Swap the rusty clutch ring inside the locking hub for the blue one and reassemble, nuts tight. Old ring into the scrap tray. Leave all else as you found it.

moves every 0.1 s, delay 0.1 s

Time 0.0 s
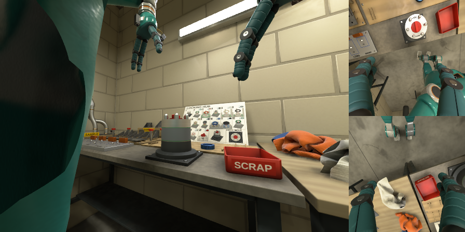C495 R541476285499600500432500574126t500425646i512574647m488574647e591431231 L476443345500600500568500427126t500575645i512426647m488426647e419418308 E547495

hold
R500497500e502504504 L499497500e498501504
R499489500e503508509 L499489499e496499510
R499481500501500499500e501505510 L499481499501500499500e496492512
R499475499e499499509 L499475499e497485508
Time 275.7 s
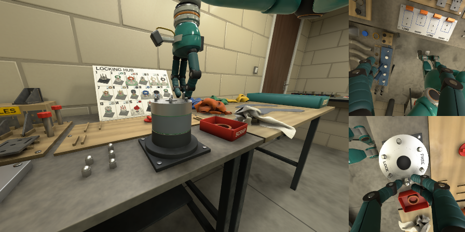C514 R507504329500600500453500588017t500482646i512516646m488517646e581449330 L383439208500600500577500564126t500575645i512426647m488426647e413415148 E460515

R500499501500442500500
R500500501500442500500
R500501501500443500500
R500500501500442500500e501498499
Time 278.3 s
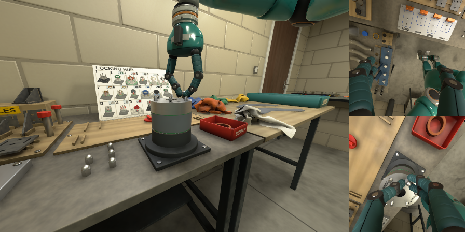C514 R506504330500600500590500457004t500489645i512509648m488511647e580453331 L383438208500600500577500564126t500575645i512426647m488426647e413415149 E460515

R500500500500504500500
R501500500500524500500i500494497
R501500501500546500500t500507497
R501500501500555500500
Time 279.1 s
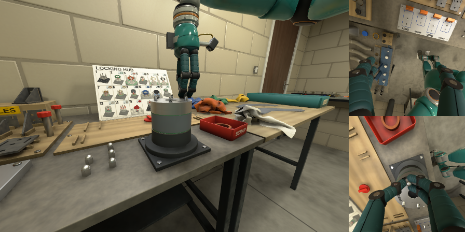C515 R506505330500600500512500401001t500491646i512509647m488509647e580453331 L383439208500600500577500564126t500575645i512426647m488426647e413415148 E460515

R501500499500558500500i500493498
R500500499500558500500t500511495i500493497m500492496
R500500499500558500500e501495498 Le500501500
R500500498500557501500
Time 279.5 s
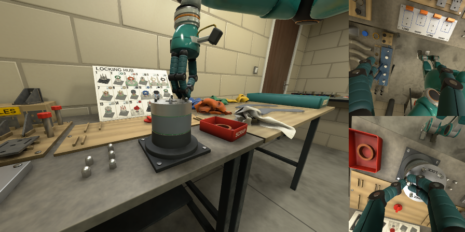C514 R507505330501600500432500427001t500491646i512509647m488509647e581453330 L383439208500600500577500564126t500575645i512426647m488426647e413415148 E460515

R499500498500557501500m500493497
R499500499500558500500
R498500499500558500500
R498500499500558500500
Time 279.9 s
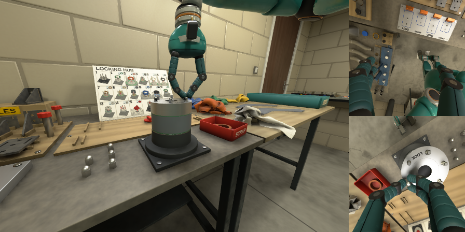C514 R507505329500600500400500505001t500491646i512508646m488509646e581451330 L383439208500600500577500564126t500575645i512426647m488426647e413415148 E460515

R498500499500558501500e501495498
R497500500500557501500
R497500500500557500500
R497500500500558500500
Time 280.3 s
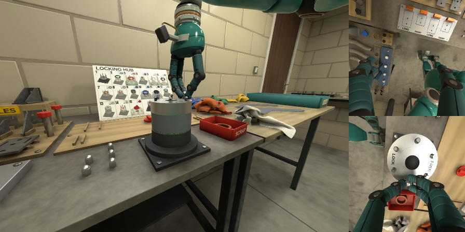C514 R507505329500600500440500580001t500491646i512508646m488509646e581449330 L383439208500600500577500564126t500575645i512426647m488426647e413415149 E460515

R497500501501558500500
R498500501501558500500
R498500502500558501500e500497499
R498500502500558501500
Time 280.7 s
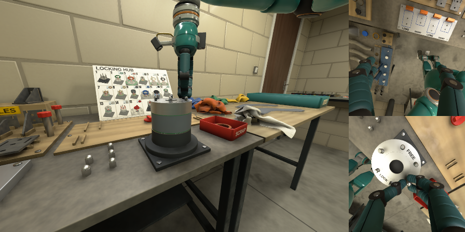C514 R506505329500600500523500597000t500491646i512508646m488509646e580449330 L383439208500600500577500564126t500575645i512426647m488426647e413415149 E460515

R498500502500554500500
R499500502500533500500
R500500501500511500500
R500500501
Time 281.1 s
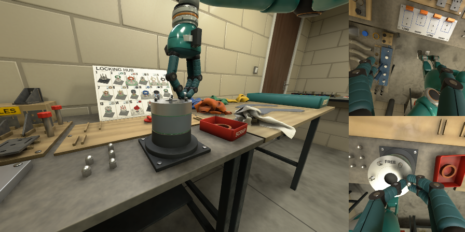C514 R506505329500600499581500558000t500491646i512508646m488509646e580449330 L383439208500600500577500564126t500575645i512426647m488426647e413415148 E460515

hold
R500500501501500500500t500507497i500497499m500495498
R500500501501501500500t500502499i500499500m500498500
R500499501500501500500t500499500i500501500m500501500
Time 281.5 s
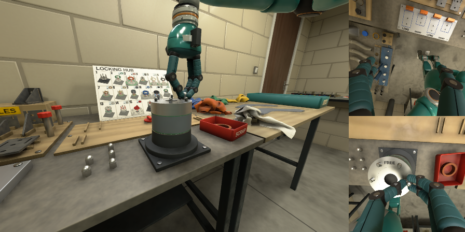C514 R506505329500600500582500557001t500491646i512508646m488509646e580449330 L383439208500600500577500564126t500575645i512426647m488426647e413415148 E460515

Rt500498500i500502500m500502500
R501500501500495500500t500497500i500503500m500503500
R501499500500475500500t500496500i500505500m500504500
R501498500500454500500t500492500i500508500m500508500e500498499
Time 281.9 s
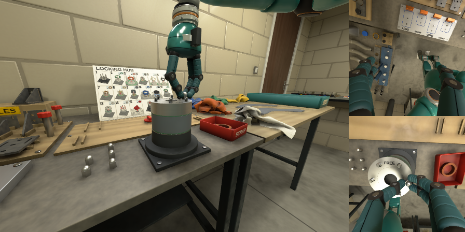C514 R506505329500600500581500558006t500488646i512510647m488511647e580449330 L383439208500600500577500564126t500575645i512426647m488426647e413415148 E460515

R501499500500444500500t500493499i500506500m500509499
R501500500500442500500t500496500m500505500
R501501500500443499500i500502500m500501500
R501500500500443500500
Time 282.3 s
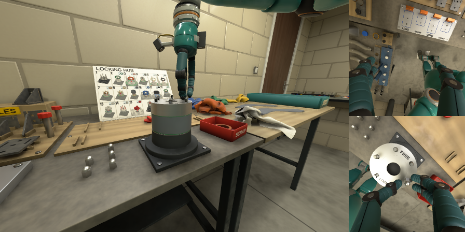C514 R506505329500600500517500598020t500481646i512517647m488519646e581449330 L383439208500600500577500564126t500575645i512426647m488426647e413415148 E460515

R501500500500442500500e502500499
R501500500500442500500m500499500
R500499500500443500500
R500499501500443500500
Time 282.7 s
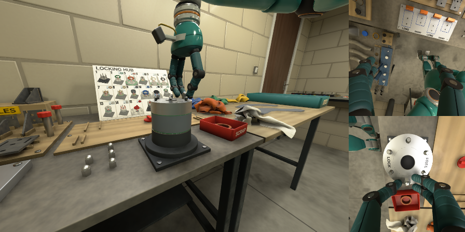C514 R507504329500600500436500577020t500481646i512518647m488518647e581449330 L383439208500600500577500564126t500575645i512426647m488426647e413415149 E460515

R501501501500442499500
R500500501500442500500e499500500
R500500501500443500500
R500500501500443500500
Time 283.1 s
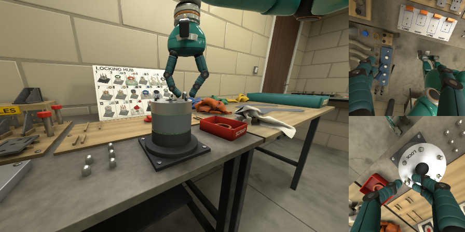C514 R507504329500600500400500500020t500481646i512518647m488518647e581450330 L383439208500600500577500564126t500575645i512426647m488426647e413415148 E460515

R500501501500442500500
R499500501500442500500
R499500500501443500500e499500500
R499500500501443500500
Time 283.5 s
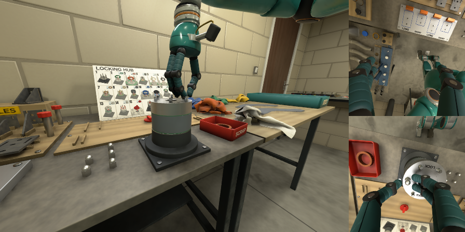C514 R507504330500600500436500423020t500481646i512518647m488518647e581452330 L383439208500600500577500564126t500575645i512426647m488426647e413415148 E460515

R498500499500443500500
R497501498500443499500
R498501497500442499500
R498501497500446500500t500505499i500496500m500496500e499500501
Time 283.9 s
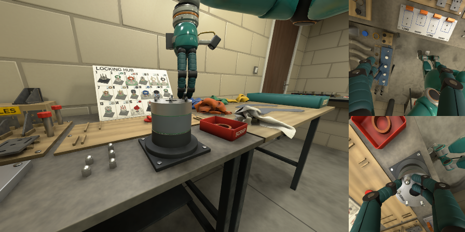C514 R506504330500600500516500401020t500481646i512518647m488518647e580453331 L383439208500600500577500564126t500575645i512426647m488426647e413415148 E460515

R499501498500467500500t500506499i500495500m500495500
R500500499500488500500t500506500i500495500m500495500
Rt500505500i500495500m500495500
Rt500505500i500495500m500495500
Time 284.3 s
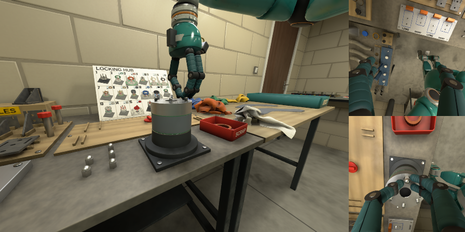C514 R505505329500600500564500423011t500486645i512514647m488514647e579453331 L383439208500600500577500564126t500575645i512426647m488426647e413415148 E460515

Rt500501500i500499500m500495500
Rm500495500
Ri500500499m500495500
Rt500505498i500495498m500498499
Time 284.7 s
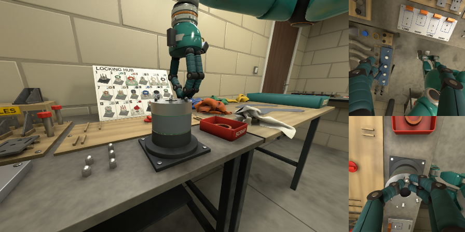C514 R505505329500600500564500423006t500487646i512513647m488509647e579453331 L383439208500600500577500564126t500575645i512426647m488426647e413415148 E460515

Rt500513494i500489496m500493496
Rt500520490i500484493m500488493
Rt500521489i500482492m500488493
R501500500500504500500m500492496
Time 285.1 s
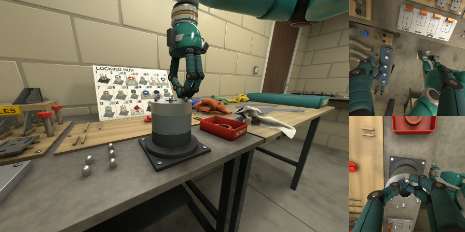C514 R505505329500600500563500423000t500490645i512512647m488502643e579453331 L383439208500600500577500564126t500575645i512426647m488426647e413415148 E460515

R500500500500524500500t500518490
R500500501500546500500
R500500501500556500500
R500500501500557500500
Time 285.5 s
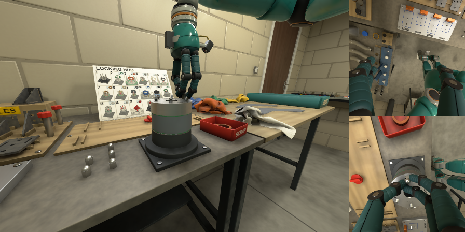C514 R505505329500600500533500406000t500491645i512512647m488498642e579453331 L383439208500600500577500564126t500575645i512426647m488426647e413415148 E460515

R500499501500557500500e501496500
R500499501500558500500
R501500500500558501500
R501499500500558501500
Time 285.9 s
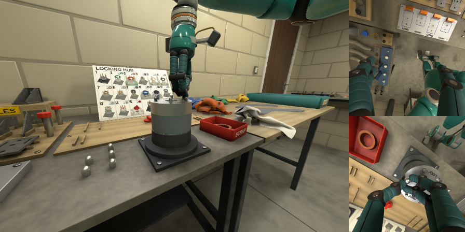C515 R505505330501600500450500414000t500491645i512512647m488498642e579452331 L383439208500600500577500564126t500575645i512426647m488426647e413415148 E460515

R500499500500558500500
R500500500500558500500e500496498
R500499499500558501500
R500499499500558501500
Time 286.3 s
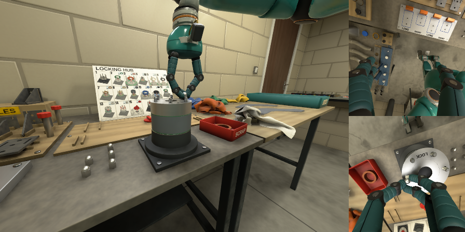C514 R507505331501600500402501482000t500491645i512512646m488498642e580452330 L383439208500600500577500564126t500575645i512426647m488426647e413415148 E460515

R500500499500558500500
R499499499500557500500
R499499499500557501500e502494497
R499499499501556501500
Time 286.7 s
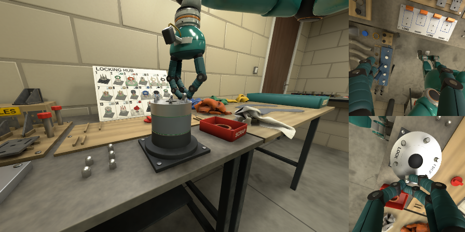C514 R508505330501600500423501563000t500490645i512512646m488498642e581451330 L383439208500600500577500564126t500575645i512426647m488426647e413415148 E460515

R498499499501548500500
R498499500500540500500
R498499500500535501500
R498499501501534501500
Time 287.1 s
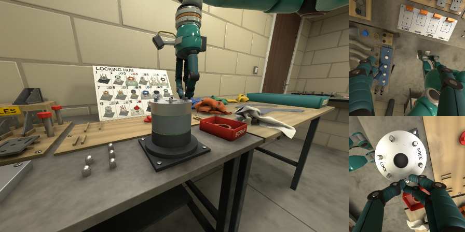C514 R508505329501600500484501599000t500490645i512512646m488498642e582449329 L383439208500600500577500564126t500575645i512426647m488426647e413415148 E460515

R498499501501534501500
R498499501500534500500
R498499501500535500500
R498499501501532501500
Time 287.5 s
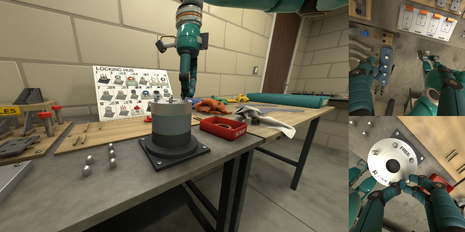C514 R508505329500600500533500594000t500490645i512512646m488498642e582449329 L383439208500600500577500564126t500575645i512426647m488426647e413415148 E460515

R499499502501520501500
R499499502
R499499502500502500500
hold
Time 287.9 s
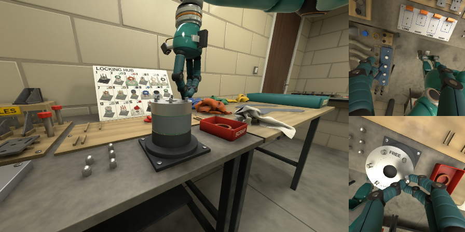C514 R508505328500600500560500580000t500490645i512512646m488498642e582449329 L383439208500600500577500564126t500575645i512426647m488426647e413415148 E460515

R500500500500500500500
hold
R500500501
hold
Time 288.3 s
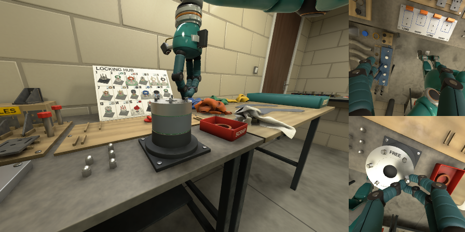C514 R508505328500600500559500581000t500491644i512512646m488498642e582449329 L383439208500600500577500564126t500575645i512426647m488426647e413415148 E460515

R500500500500500500500
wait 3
Rt500517492
R500499501500502500500t500508497i500491497m500498499
R500499503500503500500t500499500i500500501m500501500
Rt500499500i500502500m500502500
R500499502t500498499i500503500m500503500
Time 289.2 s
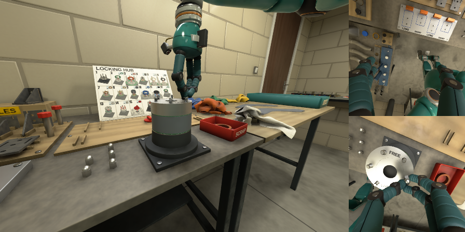C514 R508505328500600500560500580000t500489645i512512647m488498642e582449329 L383439208500600500577500564126t500575645i512426647m488426647e413415148 E460515

Rt500498499i500504499m500504500
R498497501t500501499i500501500m500503501
R494487499500498500500t500497500i500502500m500510503
R488478495500492500500t500496500m500512503
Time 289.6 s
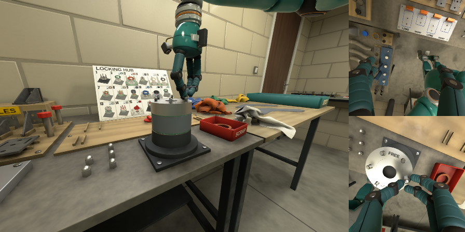C514 R507504329500600500561500579006t500486645i512516647m488502642e582449329 L383439208500600500577500564126t500575645i512426647m488426647e413415148 E460515

R475483489500474500500t500496501m500512504
R463492484500458500500
R456498482500451500500m500505502
R454500481500449500500e449504510
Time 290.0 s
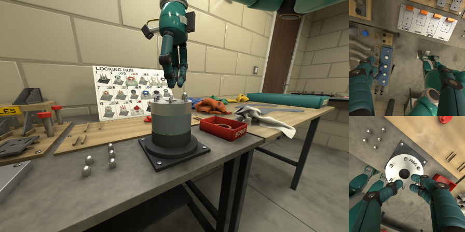C514 R497498324500600500528500596016t500482646i512517647m488514646e570449333 L383439208500600500577500564126t500575645i512426647m488426647e413415148 E460515

R455503481500449500500
R456506482500449500500m500501500
R462514484500449500500
R468521487500449501500
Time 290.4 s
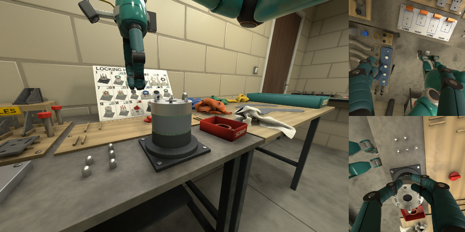C514 R477499316501600500453500588017t500482646i512517647m488516647e547452337 L383439208500600500577500564126t500575645i512426647m488426647e413415148 E460515

R472527488500449501500
R474530489500449500500e474519498
R475532489500449500500e475517496
R475532490500450500500e476518495
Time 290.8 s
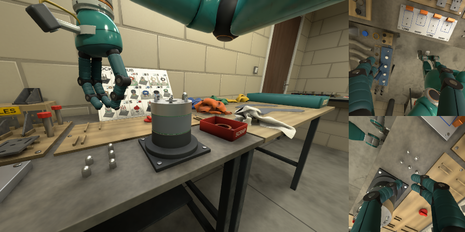C514 R464510311501600500405501530017t500482646i512517647m488516647e533460336 L383439208500600500577500564126t500575645i512426647m488426647e413415148 E460515

R478532491500455501500e480519495
R484533493500462501500
R491529497500474501500
R497525499500486500500
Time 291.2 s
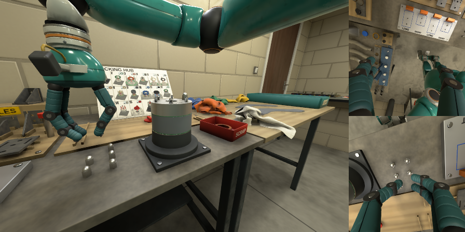C514 R454525307500600500407500463017t500482646i512517647m488516647e524469334 L383439208500600500577500564126t500575645i512426647m488426647e413415148 E460515

R500515500500494500500
hold
R500500500
hold
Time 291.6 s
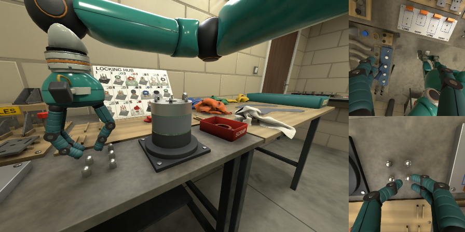C514 R454532307500600500413500451017t500482646i512517647m488516647e523473334 L383439208500600500577500564126t500575645i512426647m488426647e413415148 E460515

R500501500
R500507500
R500513500
R500515500
R500513501t500505500i500495500m500495500
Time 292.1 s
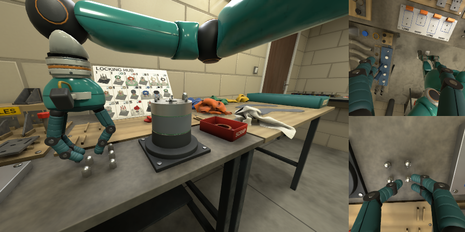C514 R454535307500600500413500451017t500482646i512517647m488516647e523475334 L383439208500600500577500564126t500575645i512426647m488426647e413415148 E460515

R500508501t500506500
Rt500506500i500494500m500495500
Rt500506500i500494500m500494500
Rt500506500i500494500m500495500
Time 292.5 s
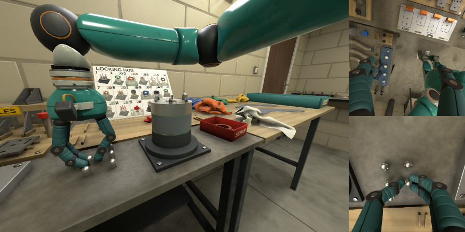C514 R454538307500600500413500451008t500487646i512513647m488512647e523477333 L383439208500600500577500564126t500575645i512426647m488426647e413415148 E460515

Rt500501500i500497500m500494500
Rt500502499i500498499m500498499
Rt500506497i500496498m500496498
Rt500509496i500494497m500495497
